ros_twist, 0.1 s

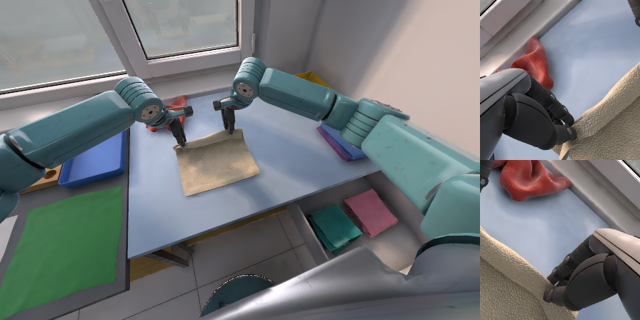R 628 -140 777, -17 9 -98, 98 7 -16, 2, tips 14 34 125, 21 51 126, 4 51 126. L 629 23 777, -18 -9 -98, -98 7 17, 1, tips 16 -35 125, 21 -52 126, 5 -50 126. Base. Head -20 54. Camera 203 -25 1204, 55 -20 -81, -34 -94 0

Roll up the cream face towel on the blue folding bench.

right_twist: {linear: {x: 0.003, y: 0.000, z: -0.036}, angular: {x: -0.04, y: -0.43, z: -0.04}}
right_gripper: {position: 0.000}
right_thumb: {thumb_x: 0.000, thumb_y: 0.000, thumb_z: 0.000}
right_index: {index_x: 0.000, index_y: 0.000, index_z: 0.000}
right_middle: {middle_x: 0.000, middle_y: 0.000, middle_z: 0.000}
left_twist: {linear: {x: 0.004, y: -0.004, z: -0.036}, angular: {x: 0.02, y: -0.47, z: 0.04}}
left_gripper: {position: 0.000}
left_thumb: {thumb_x: 0.000, thumb_y: 0.000, thumb_z: 0.000}
left_index: {index_x: 0.000, index_y: 0.000, index_z: 0.000}
left_middle: {middle_x: 0.000, middle_y: 0.000, middle_z: 0.000}
cmd_vel: {linear: {x: 0.000, y: 0.000}, angular: {z: 0.00}}
head: {pan: 0.00, tilt: 0.00}
